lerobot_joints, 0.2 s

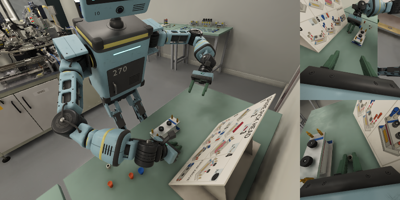R joints 81 31 -73 69 -63 57 -74, 574 -80 869, 0 80 -60, 100 0 0, 15. L joints 89 72 -85 114 -52 33 -62, 465 201 974, 26 -83 -50, -95 -30 0, 64. Torso joints 455. Base. Camera 815 -382 1424, -64 48 -60, 64 76 -9
{"right_j1.pos": 81.3, "right_j2.pos": 31.1, "right_j3.pos": -73.4, "right_j4.pos": 68.6, "right_j5.pos": -62.6, "right_j6.pos": 56.8, "right_j7.pos": -74.2, "right_grip.pos": 14, "left_j1.pos": 89.3, "left_j2.pos": 71.5, "left_j3.pos": -85.3, "left_j4.pos": 114.0, "left_j5.pos": -51.8, "left_j6.pos": 32.6, "left_j7.pos": -61.6, "left_grip.pos": 58, "t1.pos": 454.7, "forward.pos": 0.0, "left.pos": 0.0, "turn_left.pos": 0.0}

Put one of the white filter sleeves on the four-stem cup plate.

{"right_j1.pos": 81.9, "right_j2.pos": 31.7, "right_j3.pos": -73.5, "right_j4.pos": 70.1, "right_j5.pos": -62.9, "right_j6.pos": 56.7, "right_j7.pos": -72.7, "right_grip.pos": 11, "left_j1.pos": 89.3, "left_j2.pos": 71.5, "left_j3.pos": -85.3, "left_j4.pos": 114.1, "left_j5.pos": -51.8, "left_j6.pos": 32.6, "left_j7.pos": -61.6, "left_grip.pos": 58, "t1.pos": 454.7, "forward.pos": 0.0, "left.pos": 0.0, "turn_left.pos": 0.0}
